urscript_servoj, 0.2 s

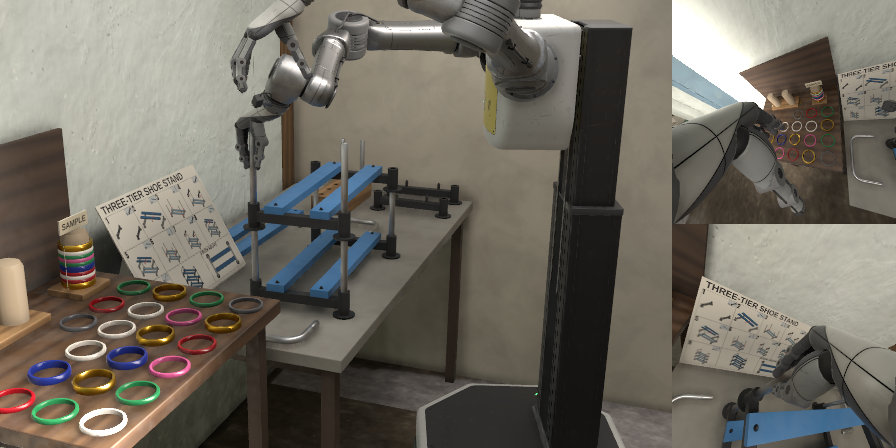R joints 96 8 -89 78 68 -98 129, 668 133 345, 0 0 -100, 76 -65 0, 7, tips 16 36 134, 26 58 135, 8 60 136, -11 46 60. L joints 88 94 -64 93 -90 86 -141, 572 435 581, -14 -5 -99, -94 -31 14, 104, tips 9 10 133, 25 -112 135, 6 -113 135, -11 -113 131. Torso joints 741. Base. Camera 355 2009 809, 6 -95 -31, -100 -7 0
servoj([1.6825, 0.1476, -1.5474, 1.3604, 1.1843, -1.7055, 2.2564]) # right
rq_move(238) # right
set_thumb([0.016, 0.036, 0.134]) # right
set_index([0.026, 0.058, 0.135]) # right
set_middle([0.008, 0.060, 0.136]) # right
set_ring([-0.011, 0.046, 0.060]) # right
servoj([1.5430, 1.6325, -1.1146, 1.6297, -1.5767, 1.5055, -2.4588]) # left
rq_move(0) # left
set_thumb([0.009, 0.010, 0.133]) # left
set_index([0.025, -0.112, 0.135]) # left
set_middle([0.006, -0.113, 0.135]) # left
set_ring([-0.011, -0.113, 0.131]) # left
set_torso([0.741])
set_base([0.000, 0.000, 0.0000])

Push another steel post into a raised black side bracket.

servoj([1.6803, 0.1500, -1.5483, 1.3661, 1.1823, -1.7053, 2.2599]) # right
rq_move(255) # right
set_thumb([0.016, 0.052, 0.129]) # right
set_index([0.024, 0.051, 0.132]) # right
set_middle([0.007, 0.052, 0.132]) # right
